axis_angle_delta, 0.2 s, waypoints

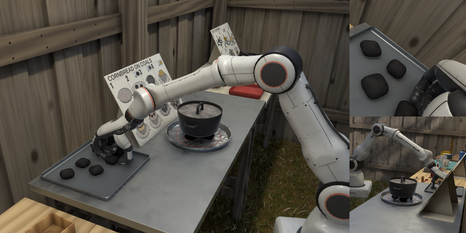R 735 -253 3, 1 0 -100, 95 -31 1, 29, tips 23 31 155, 23 101 157, 9 62 106, -14 57 94, -30 55 84. Base. Camera 428 708 638, 8 -90 -42, -99 -10 2

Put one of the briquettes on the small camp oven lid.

position: -0.1 0.1 -0.3; rotation: -0.91 0.22 0.35 0.1; gripper: 2.0; thumb: 0.1 0.8 -0.2; index: 0.1 -0.6 -0.1; middle: 0.0 -0.1 -0.4; ring: 0.0 0.1 -0.2; little: 0.1 0.0 -0.3
base: 0.0 0.1 0.0
